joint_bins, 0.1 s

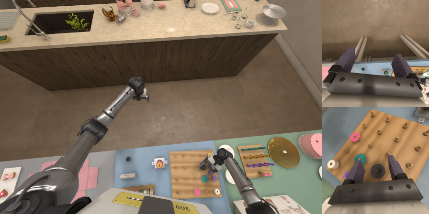R joints -9 36 -26 70 74 -90 36, 145 -326 91, -61 52 -60, 65 76 0, 62. L joints 32 21 -38 79 34 -94 30, 543 201 273, 0 0 -100, 0 -100 0, 94. Torso joints 680. Base. Camera 215 8 1003, 36 5 -93, 15 -99 0

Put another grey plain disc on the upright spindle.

130 127 127 123 127 129 125 168 128 128 128 128 128 128 128 255 128 128 128 128
